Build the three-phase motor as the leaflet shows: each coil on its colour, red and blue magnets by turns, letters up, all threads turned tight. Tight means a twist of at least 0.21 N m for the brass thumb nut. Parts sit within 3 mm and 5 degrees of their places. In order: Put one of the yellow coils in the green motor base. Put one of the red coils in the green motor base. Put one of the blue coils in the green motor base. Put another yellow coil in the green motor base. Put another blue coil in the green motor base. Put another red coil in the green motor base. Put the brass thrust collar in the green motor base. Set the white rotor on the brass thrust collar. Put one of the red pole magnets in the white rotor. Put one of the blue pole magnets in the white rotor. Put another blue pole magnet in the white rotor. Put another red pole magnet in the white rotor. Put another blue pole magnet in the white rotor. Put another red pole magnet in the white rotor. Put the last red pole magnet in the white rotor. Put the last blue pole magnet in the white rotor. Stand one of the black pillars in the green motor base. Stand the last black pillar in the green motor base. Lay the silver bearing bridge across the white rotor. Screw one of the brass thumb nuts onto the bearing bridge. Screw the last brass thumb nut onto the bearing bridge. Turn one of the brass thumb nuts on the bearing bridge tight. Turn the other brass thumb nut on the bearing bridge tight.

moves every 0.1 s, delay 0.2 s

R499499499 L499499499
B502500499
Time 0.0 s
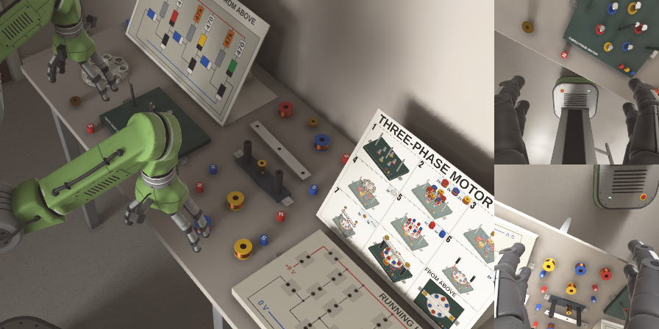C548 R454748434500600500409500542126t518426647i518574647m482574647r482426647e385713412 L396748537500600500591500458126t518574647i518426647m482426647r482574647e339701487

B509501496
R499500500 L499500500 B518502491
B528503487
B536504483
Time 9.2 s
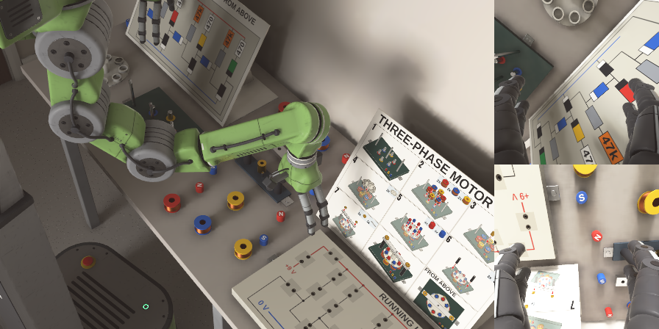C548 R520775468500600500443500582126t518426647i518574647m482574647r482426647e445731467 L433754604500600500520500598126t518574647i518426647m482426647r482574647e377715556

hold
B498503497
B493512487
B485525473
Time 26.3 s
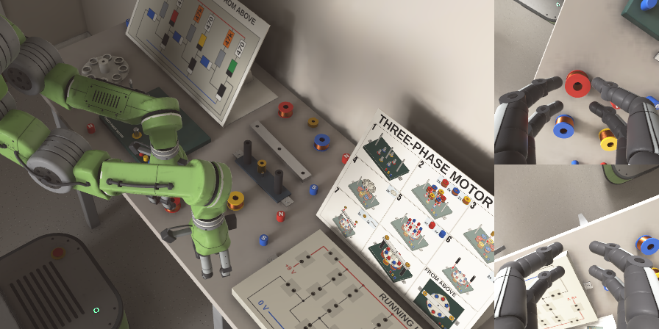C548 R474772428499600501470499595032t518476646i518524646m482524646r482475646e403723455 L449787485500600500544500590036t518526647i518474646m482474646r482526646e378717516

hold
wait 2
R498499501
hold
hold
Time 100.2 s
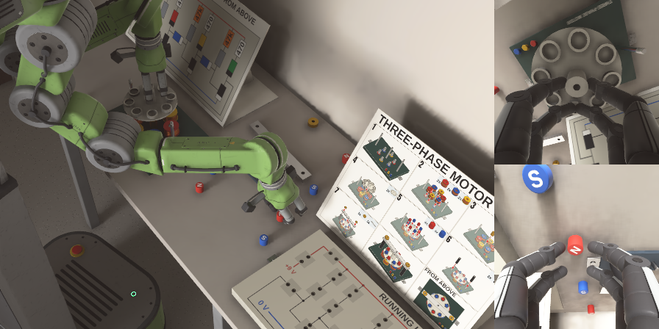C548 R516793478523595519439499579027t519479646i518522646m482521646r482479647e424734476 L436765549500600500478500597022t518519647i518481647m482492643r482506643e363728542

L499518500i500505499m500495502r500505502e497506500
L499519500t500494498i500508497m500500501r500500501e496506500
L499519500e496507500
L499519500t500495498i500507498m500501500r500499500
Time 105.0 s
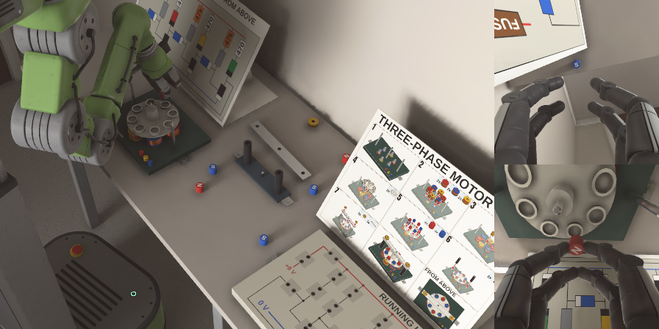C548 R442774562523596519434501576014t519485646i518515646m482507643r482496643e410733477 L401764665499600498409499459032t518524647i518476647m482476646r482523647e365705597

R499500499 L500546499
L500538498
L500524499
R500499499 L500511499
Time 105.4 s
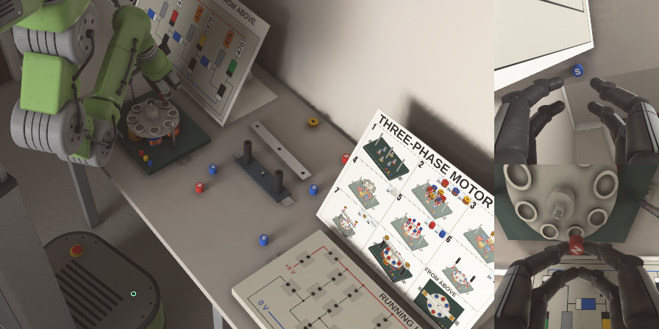C548 R442775561522596519434500576014t519485646i518515646m482507643r482496643e410734476 L401784665500600499409499458032t518524647i518476647m482476646r482523647e365711599

hold
L500501498
hold
hold
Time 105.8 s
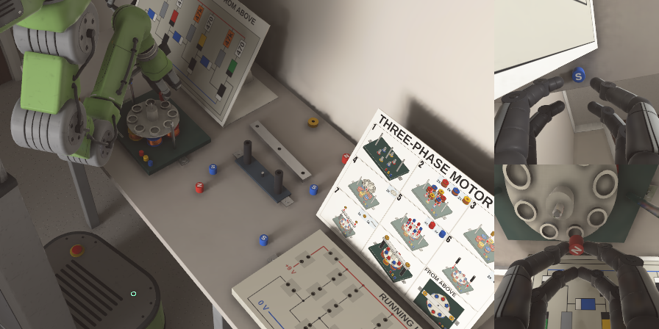C548 R442775561522596519434500576014t519485646i518515646m482507643r482496643e410734476 L401788666500600499409500458032t518524647i518476647m482476646r482523647e365713599

hold
hold
R501500499
R501500498
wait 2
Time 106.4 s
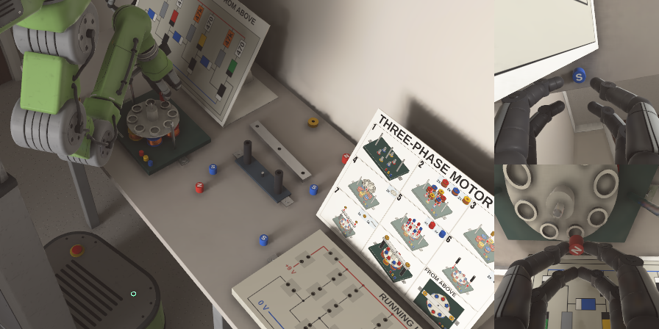C548 R442775561522596519434500576014t519485646i518515646m482507643r482496643e410734476 L401789666500600499409500458032t518524647i518476647m482476646r482523647e365713599

R500500499
R500501499 Lt500497499i500503499m500502500r500498500
R501506500 L498503498t500495498i500506498m500505499r500495498
R501511500501500500500 L497507497501500500500t500498500i500502500m500502500r500498500
R501511499 L498510497t500497499i500505499m500504499r500495499
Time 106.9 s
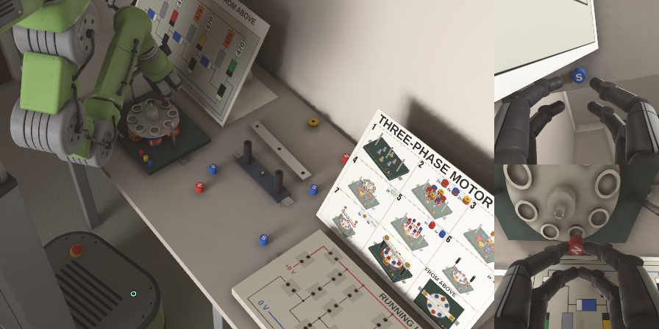C548 R442776561522596519434500575014t519485646i518515646m482507643r482496643e410734476 L401789666500600499409500458030t518523647i518477647m482477646r482523647e365713599

R500507499 L499511498t500501501i500499501m500499501r500501501
R500504499 L500509499
R500504499 L499507499
R500504499 L500502500
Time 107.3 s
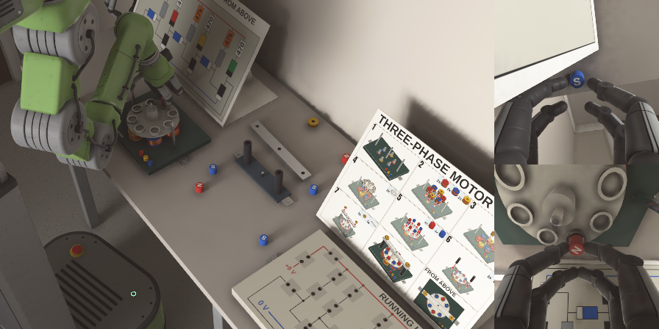C548 R442780561522595520434500576014t519485646i518515646m482507643r482496643e410735476 L400793665500600500409500458024t518521646i518480646m482480646r482520646e364714598

R499504499
hold
R500500499 L499499498
hold
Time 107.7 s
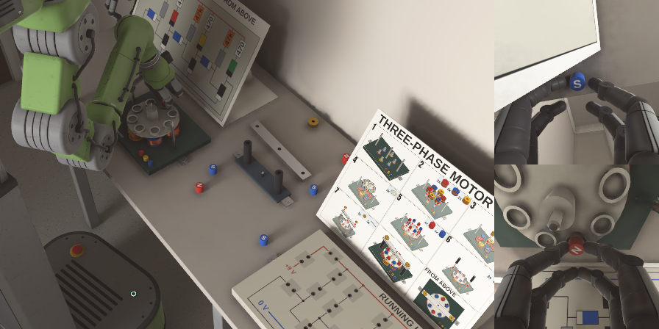C548 R442782561522595520434500576014t519485646i518515646m482507643r482496643e410736475 L400795665500600500409500458026t518522647i518479647m482479647r482521647e365714599

R500500499
hold
L500499499
Rt500507497i500490497m500495498r500505498 Lt500494500i500505500m500506500r500495500
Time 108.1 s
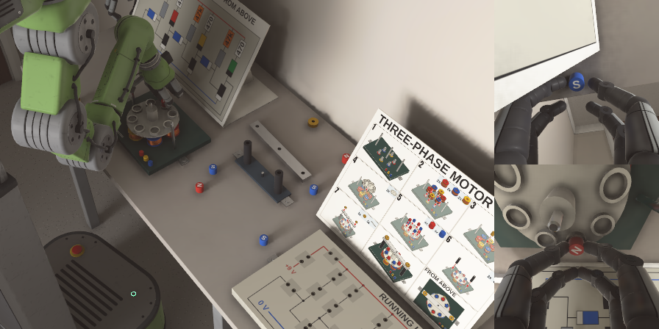C548 R442782561522595520434500575014t519485646i518515646m482507643r482496643e410736475 L400795665500600500409500458026t518522647i518479647m482479647r482521647e365714598

Rt500501500i500499500m500499500r500501500
Rt500499500i500501500m500501500r500499500 Lt500494500i500505500m500506500r500495500
Rt500498500i500501500m500501500r500498500 Lt500496500i500505500m500505500r500495500
Rt500498500i500501500m500502500r500498500 Lt500495498i500508497m500507497r500493498
Rt500497500i500502500m500503500r500497500 Lt500490496i500515494m500513494r500487495
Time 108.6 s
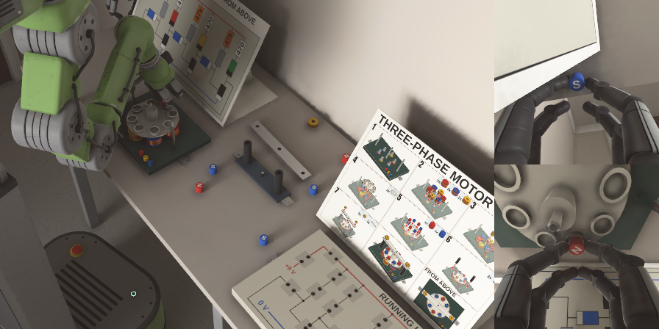C548 R442782561522595520434500575018t519484647i518517647m482508644r482494644e410736475 L400795665500600500409500458017t518516647i518483647m482484647r482516647e365714599

Rt500497500i500503500m500503500r500497500 Lt500487494i500519491m500516492r500485492
Rt500499499i500502499m500505500r500495500 Li500518492r500489494
Rt500499500m500506502r500492502 Lt500485494i500520492m500510496r500490496
Rm500507502r500491502 Lm500510496r500490496
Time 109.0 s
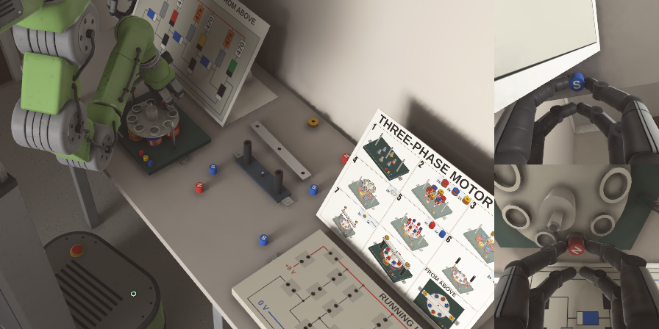C548 R442782561522595520434500575023t519480647i518519647m482511644r482491644e410736475 L400795665500600500409500458014t518515647i518485646m482494642r482506643e365714599

Rr500493502 L499496499
Rm500504501r500495501 L500492499
R499497499i500500501r500497501 L500481499t500487494i500519492m500508496r500491496
R499492499 L500465498t500488495i500518493m500507497r500493497
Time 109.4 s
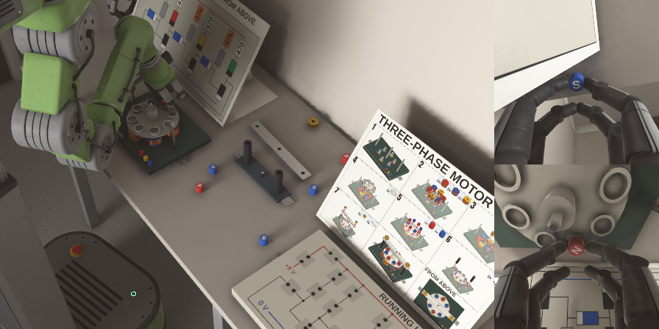C548 R442782561522595520434500575024t519480647i518520646m482518646r482482646e410736475 L400794665500600500409500458014t518514647i518484647m482495643r482506643e365714598

R501481499 L499454498t500489495i500517493m500506497
R504468499 L499448498t500489496m500506498r500494498
R513466498 L500451495499499501500i500516494m500505498
R527474497500499499500 L503460490
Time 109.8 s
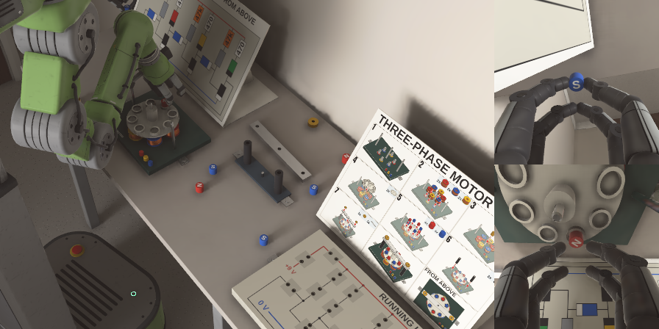C548 R443776561522595520434500575024t519480647i518520647m482520646r482480646e410735476 L400780665501600501409501458014t518514647i518484647m482495643r482507643e363714596

R544485494499498499500 L506474478499498501500t500490496i500515495m500505498r500495498
R559493490499497500500 L510487462499497501500t500491496i500514495m500504498r500496498
R568497485500496500500 L515496445499496500500i500513496m500502499r500497499
R573499479501496499500 L519499431499495500500t500492497i500512496r500498499
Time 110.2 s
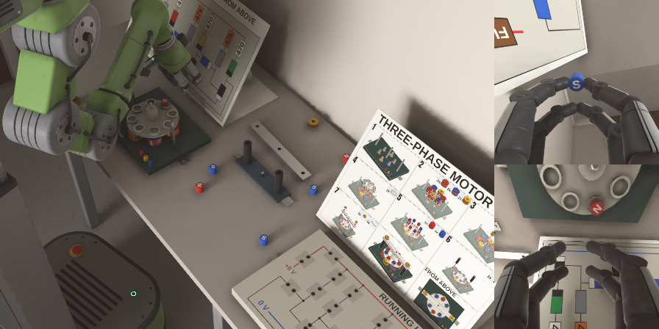C548 R456767560522595520433500574024t519480647i518520647m482520646r482480646e411732480 L402765659500600501410500456014t518514647i518484647m482494643r482507644e363712594

R572499472500497499500 L520499423499494501500m500502499
R570499465500497499500 L521500419499493501500
R565499458500497499500 L521500419499493501500
R558500450500496499500 L521501420499494501500
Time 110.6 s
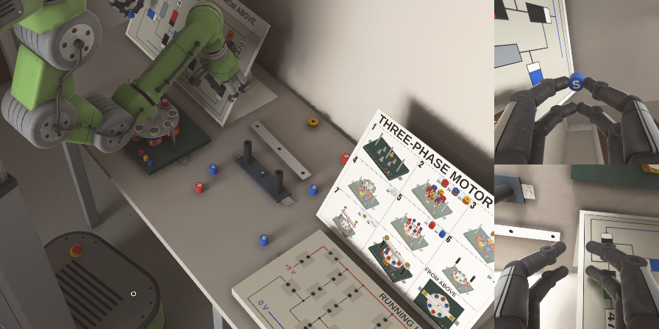C548 R486767551520596521429499570024t519480647i518520647m482520646r482480646e418731486 L409764631500600501414501449015t518515647i518484647m482494644r482507644e362721576

R548500441500496499500 L521501420498494500500
R537500433499497499500 L520501419498493500500
R525499427499497499500 L519501421498493500500
R513499423499497499500 L518500427499494500500
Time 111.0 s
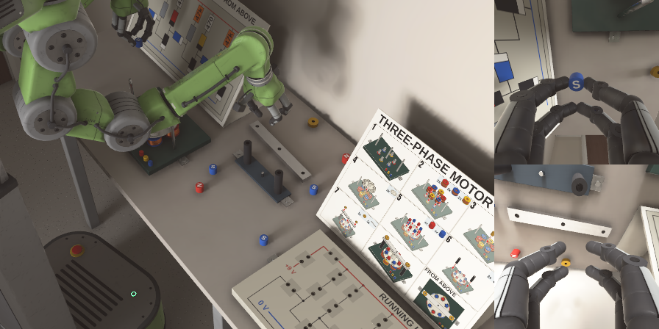C548 R509767529519595523425499566024t519480647i518520647m482520646r482480646e428730486 L418765598500600501419501441015t518515647i518484647m482494644r482507644e358727558

R502501422499496499500 L515502438499495500500
R493503422499496499500 L512505452499496500500
R486511426499497500500e485493487 L507513469
R481524429499497500500 L503524485
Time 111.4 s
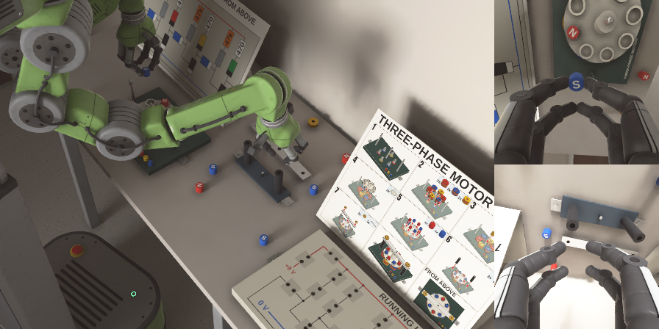C548 R514767497518595524421500562024t519480647i518520647m482520646r482480646e428729479 L425765570500600501424501435015t518515647i518484647m482494644r482507644e357730548

R480535438499497500500 L500527494
R482541451499497500500 L499521498
R487536467 L499511500
R492524482 L499504500
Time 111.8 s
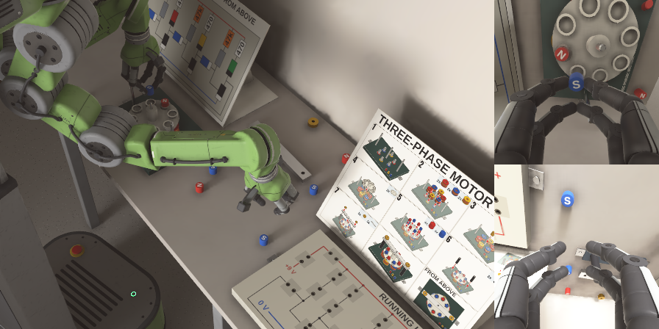C548 R507778469518595525419500558024t519480647i518520647m482520646r482480646e423728475 L427774564500600501425500434015t518515647i518484647m482494644r482507644e357736545

R495512493 Le496483499
hold
R498500500
hold
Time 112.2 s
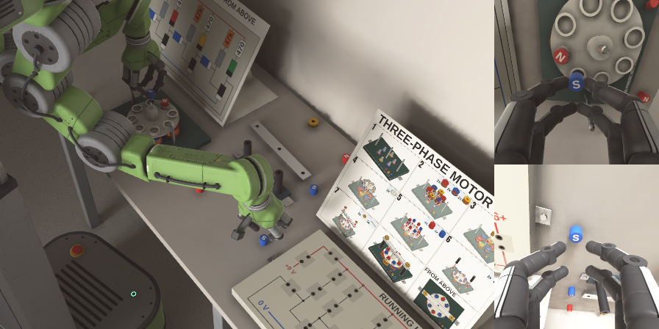C548 R504787462517595525418500557024t519480647i518520647m482520646r482480646e421731474 L427776564500600500425500434015t518515647i518484647m482494644r482507644e356738545

hold
hold
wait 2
R498498501
hold
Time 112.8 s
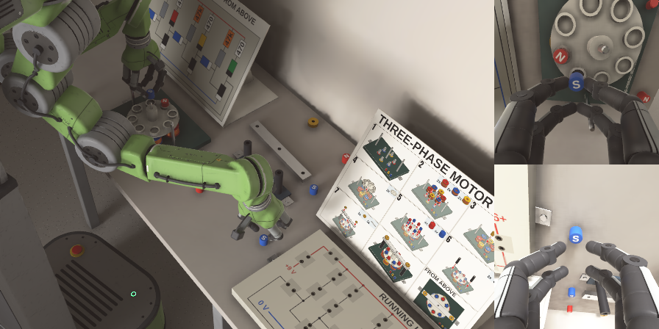C548 R504787462517595525418500557024t519480647i518520647m482520646r482480646e421731474 L427776564500600500425500434015t518515647i518484647m482494644r482507644e356738545

R498499500
hold
R499500499t500499500i500502499m500502500r500498500 L499500500
R500503500 L497506500
R500507500i500502500 L496512500
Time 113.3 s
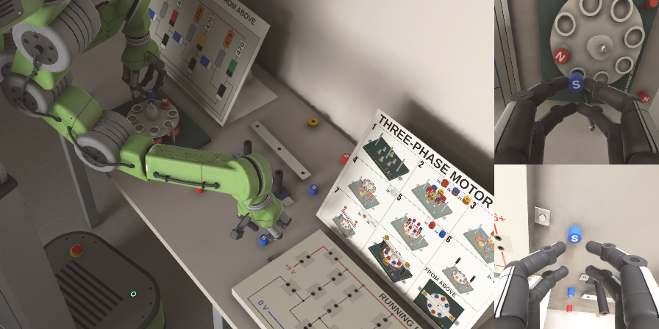C548 R504787462517595525418500557024t519480647i518520647m482520646r482480646e421731474 L427776564500600500425500434015t518515647i518484647m482494644r482507644e356738545

R500511500499500500500 L497512500
R499513500 L498507501
R499511500 L499504500
R499508500 L499504500
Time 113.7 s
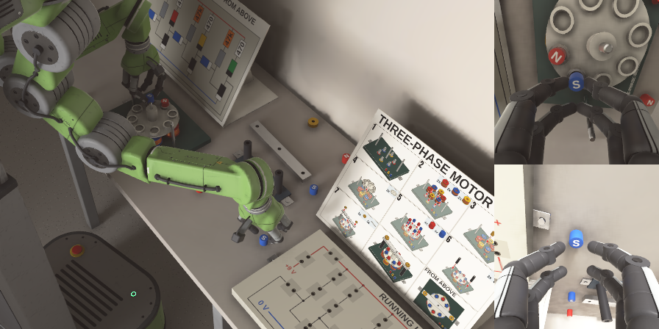C548 R505790462517596524418500557027t519479647i518522647m482521646r482478646e421732474 L426781564500600500425500434015t518515647i518484647m482494644r482507644e355739545

R499503499 L498504500
L498504500
hold
hold
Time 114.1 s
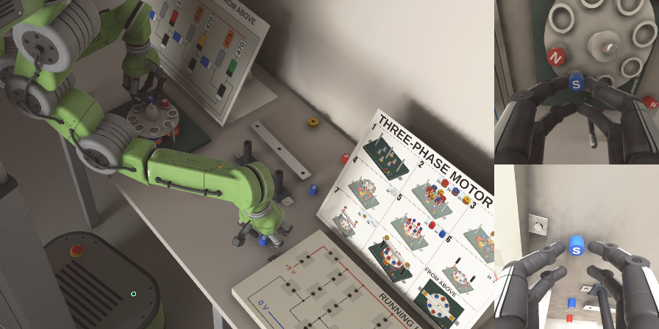C548 R505794462517596524418500557027t519479647i518522647m482521646r482478646e421733474 L426782564500600500425500434015t518515647i518484647m482494644r482507644e355740545

hold
hold
Rt500505500i500495500m500496500r500505500 Lt500496499i500506498m500501500r500499500
Lt500501500i500501500m500501500r500499500
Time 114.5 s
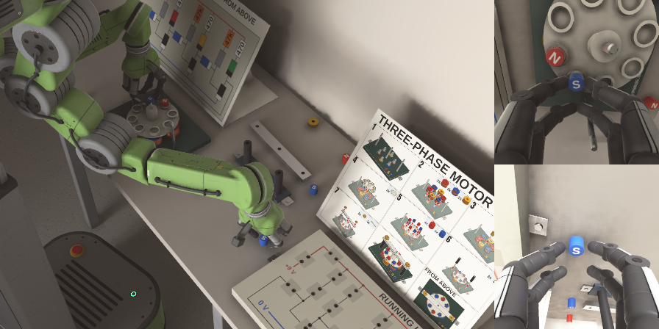C548 R504794462517596524418500557027t519479647i518522647m482521646r482478646e421733474 L426783564500600500425500434015t518515647i518484647m482494644r482507644e354741545

Rt500505500i500495500m500496500 Li500499500m500499500r500501500
Rt500505500i500495500m500496500r500505500 Lt500501500i500498500m500498500r500502500
Ri500495500m500496500r500504500 Lt500501500i500498500m500497500r500503500
Rt500501499i500498499m500498500r500501500 Lt500503500i500497500m500497500r500503500
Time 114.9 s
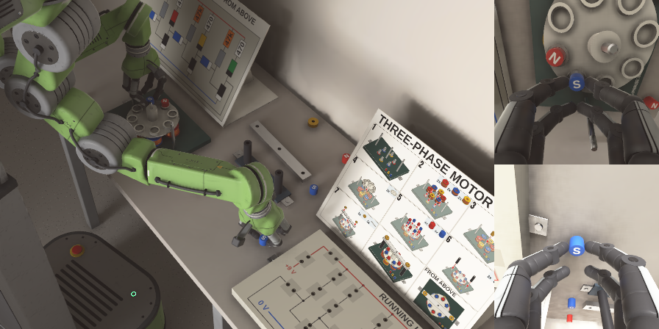C548 R504794462517596524418500557018t519484647i518518647m482518646r482483646e421733474 L426783564500600500425500434018t518517647i518483647m482493644r482508644e354741545

Rt500505497i500491496m500494497r500506497 Lt500504499i500497499m500492501r500507501
Rt500511495i500484493m500488495r500513494 Li500499500m500491502r500508502
Rt500515494i500480491m500483492r500517492 Lt500501500m500492502r500507502
Rm500488495 Lm500495502r500505501
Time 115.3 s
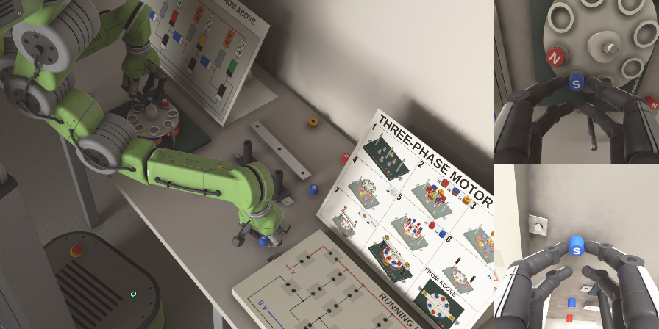C548 R504794462517596524418500557015t519485646i518516646m482513645r482488645e421733474 L426783564500600500425500434024t518520647i518480647m482488644r482513645e354741545

R499496500i500480491m500491496r500509496 L499500500i500500499m500497501
R499490501
R500479504501499501500 L500497501r500501500
R503464509 L499492501m500499500
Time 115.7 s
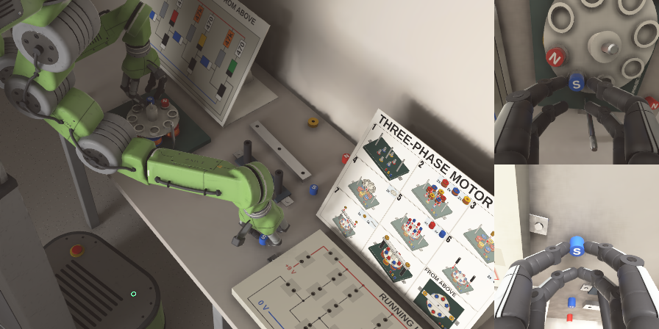C548 R505793462517596524418500557014t519486646i518516646m482506642r482495642e421733474 L426783564500600500425500434024t518520647i518480647m482481646r482519646e354741545

R508457522 L499482500
R513460539 L498468500
R516469555500499500500 L498458501
R518480567500498500500 L497457503500501500500
